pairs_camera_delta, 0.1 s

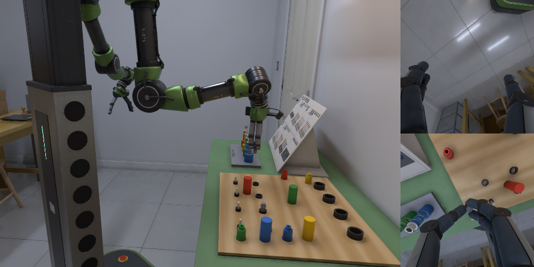R 200 38 1010, -4 97 24, -38 20 -90, 1, tips 0 -10 145, 12 8 147, -12 9 147. L -498 -143 1768, -2 97 26, -70 17 -69, 126, tips 0 75 145, 12 -74 147, -12 -74 147. Base. Camera 433, 2 -97 -26

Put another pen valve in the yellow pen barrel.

R: position x=+5 y=-29 z=+67 grip=-1 thumb thumb_x=+0 thumb_y=+5 thumb_z=-2 index index_x=+0 index_y=-4 index_z=-2 middle middle_x=+0 middle_y=-5 middle_z=-2 | L: position x=+0 y=+0 z=+0 rotation rx=+0.1 ry=+0.0 rz=-0.1 | base forward=+0 left=+0 turn_left=+0.0
